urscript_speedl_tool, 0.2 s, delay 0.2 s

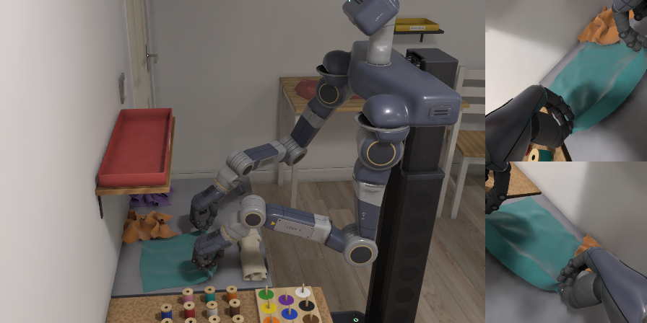R -118 899 1344, -5 100 -2, -95 -5 -30, 0, tips 16 42 123, 23 55 125, 7 53 124, -10 43 56, -22 42 51. L -92 898 1144, -5 100 0, 99 5 -12, 0, tips 16 -44 121, 23 -57 125, 5 -54 123, -10 -43 56, -22 -42 51. Base. Camera 942, 0 44 90, 100 0 0

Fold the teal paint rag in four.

speedl(in_tool([0.000, -0.017, -0.100, -0.14, 0.00, 0.00]), a=5) # right
rq_move(255) # right
set_thumb([0.000, 0.000, 0.000]) # right
set_index([0.000, 0.000, 0.000]) # right
set_middle([0.000, 0.000, 0.000]) # right
set_ring([0.000, 0.000, 0.000]) # right
set_little([0.000, 0.000, 0.000]) # right
speedl(in_tool([0.005, 0.013, -0.099, 0.12, -0.03, 0.01]), a=5) # left
rq_move(255) # left
set_thumb([0.000, 0.000, 0.000]) # left
set_index([0.000, 0.000, 0.000]) # left
set_middle([0.000, 0.000, 0.000]) # left
set_ring([0.000, 0.000, 0.000]) # left
set_little([0.000, 0.000, 0.000]) # left
set_base([0.000, 0.000, 0.00])
